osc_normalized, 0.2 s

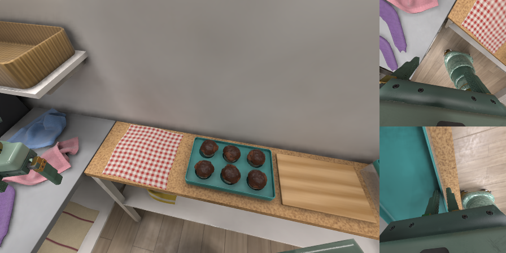R 118 -764 77, 0 0 -100, -93 36 0, 18. L 342 330 225, 0 0 -100, 0 -100 0, 110. Base. Head -8 50. Camera 125 -12 622, 64 -9 -77, -15 -99 0

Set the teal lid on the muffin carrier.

[-0.004, -0.001, -0.004, 0.000, 0.000, 0.000, 0.66, 0.000, 0.000, 0.000, 0.000, 0.000, 0.000, -1.00, 0.000, 0.000, 0.000, 0.000, 0.000]
